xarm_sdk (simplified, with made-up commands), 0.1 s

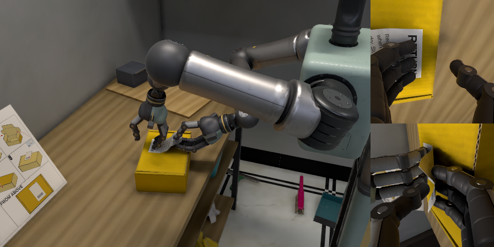R 482 41 107, 88 23 -42, -41 -11 -91, 6, tips 0 -13 145, 23 8 146, 0 11 148, -23 6 146. L 590 63 99, 24 6 -97, 94 25 24, 44, tips 0 33 145, 23 -29 146, 0 -29 146, -23 -30 147. Base. Camera 108 959 799, 30 -79 -54, -94 -35 -2
right.set_servo_cartesian([481.5, 41.3, 106.7, -114.9, -0.1, -75.1])
right.set_gripper_position(39)
right.move_thumb(0.0, -12.5, 144.6)
right.move_index(23.0, 8.3, 146.2)
right.move_middle(0.0, 10.9, 148.1)
right.move_ring(-23.0, 5.8, 145.9)
left.set_servo_cartesian([590.1, 62.5, 99.4, 165.8, 0.4, 104.6])
left.set_gripper_position(297)
left.move_thumb(0.0, 32.5, 144.8)
left.move_index(23.0, -29.1, 146.4)
left.move_middle(0.0, -29.3, 146.4)
left.move_ring(-23.0, -29.6, 146.6)
base.move(0.0, 0.0, 0.0)

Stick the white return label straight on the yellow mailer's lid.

right.set_servo_cartesian([481.7, 41.2, 106.5, -115.0, -0.1, -75.0])
right.set_gripper_position(118)
right.move_thumb(0.0, -17.9, 144.6)
right.move_index(23.0, 14.1, 146.2)
right.move_middle(0.0, 18.2, 146.1)
right.move_ring(-23.0, 15.0, 146.4)
left.set_servo_cartesian([589.8, 63.9, 88.6, 165.2, 0.0, 104.7])
left.set_gripper_position(361)
left.move_thumb(0.0, 32.1, 144.8)
left.move_index(23.0, -38.1, 148.4)
left.move_middle(0.0, -38.5, 148.2)
left.move_ring(-23.0, -36.3, 148.5)
base.move(-0.1, 0.0, 0.0)
